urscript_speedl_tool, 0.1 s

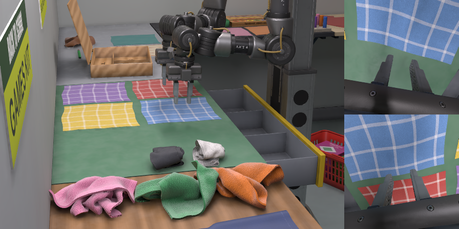R -15 559 1891, -5 100 -1, -98 -5 -19, 33. L 27 559 1675, -5 100 -1, 98 5 19, 33. Base. Camera 1437, 0 34 94, 100 1 0

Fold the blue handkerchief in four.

speedl(in_tool([-0.027, 0.006, 0.003, 0.00, 0.00, 0.08]), a=5) # right
rq_move(179) # right
speedl(in_tool([0.025, -0.017, 0.004, 0.00, 0.00, 0.08]), a=5) # left
rq_move(179) # left
set_base([0.000, 0.000, 0.11])
